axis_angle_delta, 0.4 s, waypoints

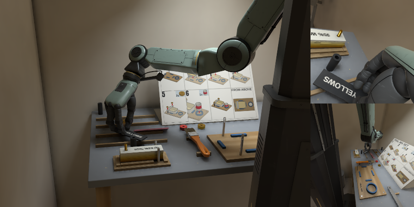R 151 529 50, 0 -3 -100, -85 53 -1, 16, tips 18 38 149, 31 70 150, 9 75 150, -13 49 70. Base. Camera -764 297 472, 93 12 -33, 13 -99 1

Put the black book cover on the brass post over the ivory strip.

position: 0.0 0.0 0.5; rotation: -0.13 0.85 0.51 0.8; gripper: 0.2; thumb: 0.3 1.3 -0.3; index: -0.1 -0.6 -0.2; middle: 0.0 -0.6 -0.2; ring: 0.0 0.3 -0.3
base: 0.0 0.0 0.0
